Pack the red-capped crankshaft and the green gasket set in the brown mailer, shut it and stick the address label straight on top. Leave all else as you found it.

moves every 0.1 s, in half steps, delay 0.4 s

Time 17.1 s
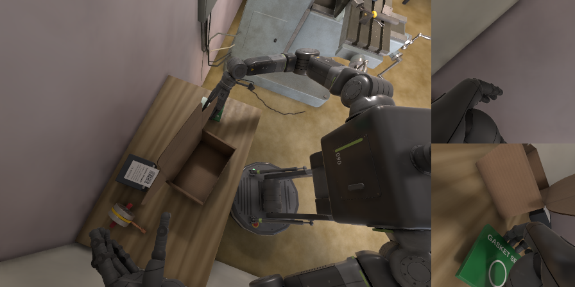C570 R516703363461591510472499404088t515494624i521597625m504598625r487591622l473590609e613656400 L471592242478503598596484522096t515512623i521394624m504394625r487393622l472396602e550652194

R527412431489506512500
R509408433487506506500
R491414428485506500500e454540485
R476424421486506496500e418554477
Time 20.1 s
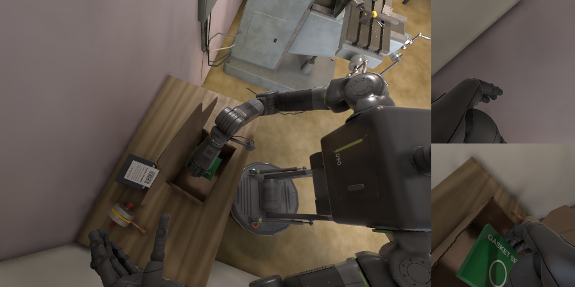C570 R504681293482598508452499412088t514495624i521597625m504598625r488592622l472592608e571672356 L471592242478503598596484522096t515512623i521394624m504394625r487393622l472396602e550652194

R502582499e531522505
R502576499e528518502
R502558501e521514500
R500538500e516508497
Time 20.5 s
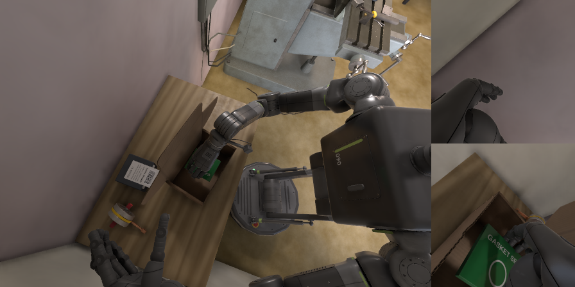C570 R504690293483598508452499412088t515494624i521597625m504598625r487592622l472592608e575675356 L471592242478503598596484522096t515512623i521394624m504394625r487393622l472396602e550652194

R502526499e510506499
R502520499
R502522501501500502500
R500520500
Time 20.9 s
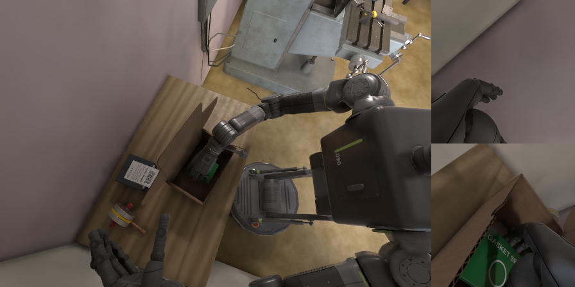C570 R504705293483598508452499412088t515494624i521597625m504598625r487592622l472592608e580679357 L471592242478503598596484522096t515512623i521394624m504394625r487393622l472396602e550652194

R502514501
hold
hold
hold
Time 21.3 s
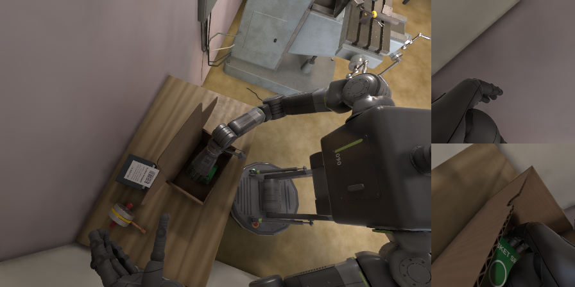C570 R504710293482598508452499412088t515494624i521597625m504598625r487592622l472592608e582680356 L471592242478503598596484522096t515512623i521394624m504394625r487393622l472396602e550653194

Rt500506501i500496501m500498500l500501500 Lt500495501i500505501m500506500r500506500l500504502
Rt499500500i500500501m500499500l500501500 Lt500489501i500511501m500511500r500511500l500508504
Rt500499500i500501500m500501500r500501500 Lt500489501i500512501m500512500r500512500l500508504
Rt500498500i500501500m500502500r500502500l500501499 Lt500487500i500512500m500512500r500512500
Rt500498500i500502499m500503500r500503500l500503499 Lt500496500i500501500m500501500r500506500l501505502
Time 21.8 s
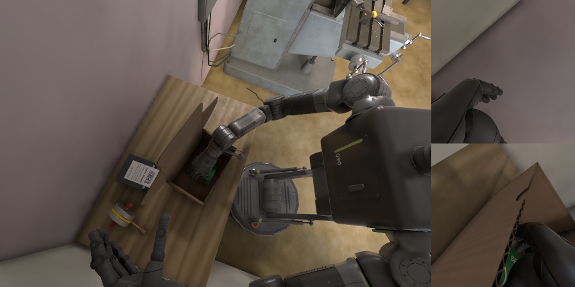C570 R504712293482598509452499412088t515494624i521597625m504598625r487592622l472592608e583680356 L471592242478503598596484522096t515512623i521394624m504394625r487393622l472396602e550652194

Rt500498500i500503500m500503500r500504500 Lt500480500i500509500m500505500r500506500l501506503
Rt500495499i500506499m500506500r500512500l499510495 Lt500497500i500503500m500504500l500506502
Rt500497499r500510500l499511495 Lt500498500m500505500r500504500
Rr500509500l500508496 Lt500499500i500501500m500501500r500502500
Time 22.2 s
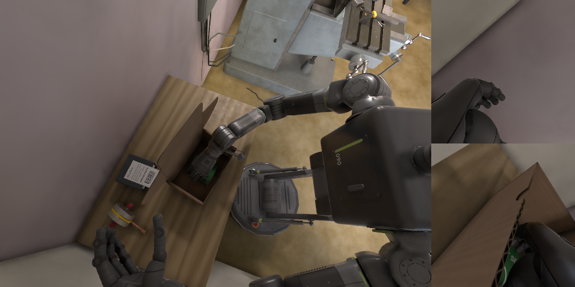C570 R504712293482598509452499413093t515492624i521599625m504600625r487593622l473591608e583680356 L471592242478503598596484522074t515498624i521409626m504408625r488408622l472404607e550652194

Ri500501500l500506497 Lt500502500i500501500m500502500l499497499
hold
hold
R500484500 L500508500496498499500
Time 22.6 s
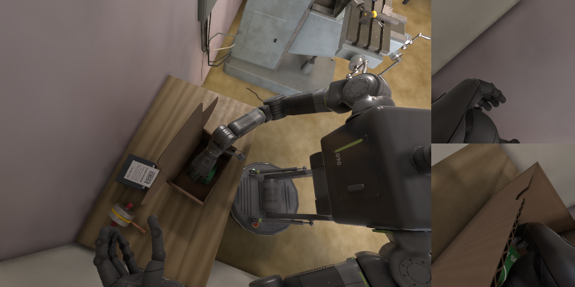C570 R504712293482598509452499413096t515488623i521605624m504605625r487604622l472600605e583680356 L471592242478503598596484522064t515492625i521413626m504412625r488412622l473413610e550652194

R500460500 L494526500489496499500
R500432500 L489548499485494498500
R502416501 L485562498480494497500
R502406501498500501500 L482570497476492497500
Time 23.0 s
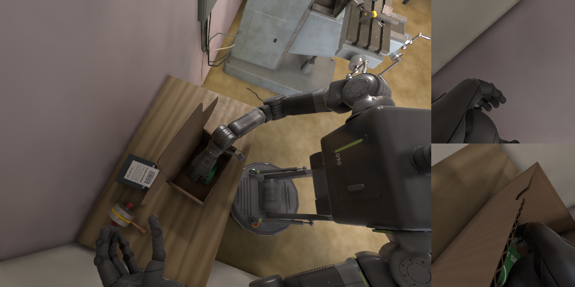C570 R504712293482598509452499413096t515488623i521606624m504606625r487607622l472604602e583680356 L471592242478503598596484522063t515492625i521414626m504413625r488413622l473412610e550652194

R506404500496500501500 L480576497472490496500
R513410502496498507500 L479584500470490497500
R523422501494496514500e498490521 L477592499468488497500
R536440502490494524500 L476594497468488497500
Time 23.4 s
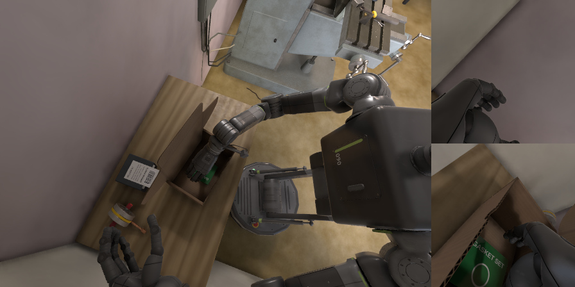C570 R504699293481598509452498413096t515488623i521606624m504606625r487607622l472604602e580678356 L468603241474514596595486528063t515492625i521414626m504413625r488413622l473412610e552655192

R544458501486494531500 L475596499468486497500
R549468502486492536500 L475598499468486497500
R551472503484492536500 L474598497468486497500
R553466503483492534500 L470596490470486497500
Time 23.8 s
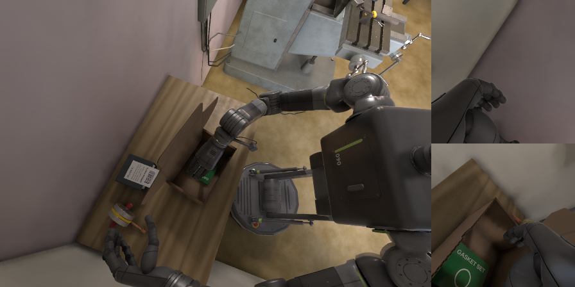C570 R506682292475597504454492412096t515488623i521606624m504606625r487607622l472604602e576675358 L463621240468534588592490537063t515492625i521414626m504413625r488413622l473412610e555658190

R557460504482492530500e581524520 L465600479472486496500
R556458506479492521500e576522509 L457596475480484496500
R559464509478494509500e569514515 L451592475488480495500
R557480510477494499500 L446590493493476492500
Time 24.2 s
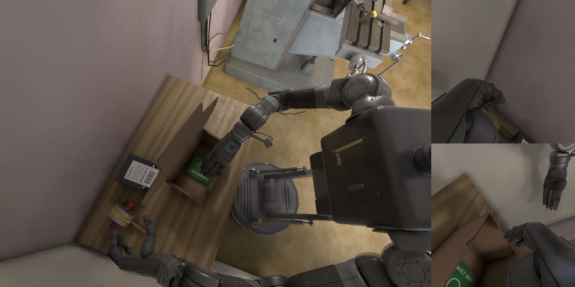C570 R515675292452587493463472412096t515488623i521606624m504606625r487607622l472604602e588679365 L457642239461554575588498547063t515492625i521414626m504413625r488413622l473412610e557662191

R555504509477492494500 L445588519495474489500
R550522506479490492500 L446588541494472487500
R548532507481490491500 L446586550494470487500
R541530504484492490500 L455572545495474489500
